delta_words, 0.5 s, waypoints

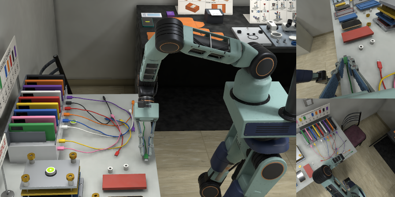R 28 1000 1223, 3 71 -71, -100 -1 -4, 15. Base. Camera 1041, 2 53 85, 100 -4 0

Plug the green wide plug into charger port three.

R left 51 up 153 away 21 cw 33 close 15 B500500500
